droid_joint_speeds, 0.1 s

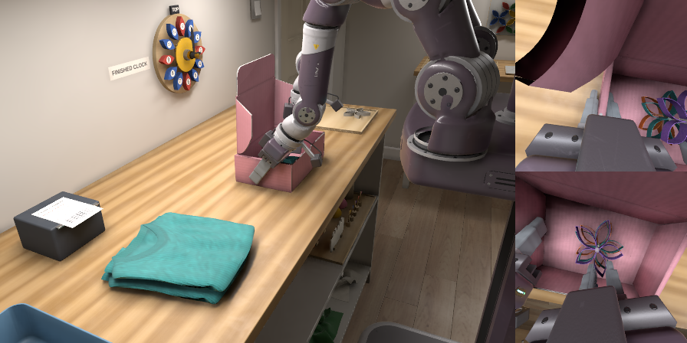R joints -23 31 21 104 0 16 -1, 431 -33 61, 13 6 -99, 40 -91 0, 20. L joints -18 26 45 101 28 -28 -12, 477 107 30, 57 5 -82, 0 -100 -6, 15. Torso joints 729. Base. Camera 46 940 492, 41 -80 -43, -89 -45 -3

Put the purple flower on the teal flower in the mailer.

[-0.02, 0.15, 0.06, -0.09, -0.06, -0.13, 0.00, 0.62, 0.00, 0.00, 0.00, 0.00, 0.00, 0.00, 0.00, 0.86, 0.000, 0.000, 0.000, 0.00]
